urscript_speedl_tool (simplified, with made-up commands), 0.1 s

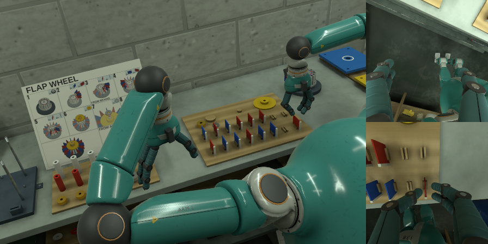R 306 699 1005, 5 100 3, 96 -6 29, 17, tips 0 -18 146, 12 17 147, -12 17 147. L -108 569 634, 0 100 0, 82 0 58, 126, tips 0 75 145, 12 -74 147, -12 -74 147. Base. Camera 777, -7 57 82, 99 13 0

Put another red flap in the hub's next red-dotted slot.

right: speedl(in_tool([-0.001, 0.001, 0.017, -0.04, -0.03, 0.02]), a=5)
right: rq_move(220)
right: set_thumb([0.000, 0.000, 0.000])
right: set_index([0.000, 0.000, 0.000])
right: set_middle([0.000, 0.000, 0.000])
left: speedl(in_tool([0.000, 0.000, 0.000, 0.00, 0.00, 0.00]), a=5)
left: rq_move(0)
left: set_thumb([0.000, 0.000, 0.000])
left: set_index([0.000, 0.000, 0.000])
left: set_middle([0.000, 0.000, 0.000])
set_base([0.000, 0.000, 0.00])
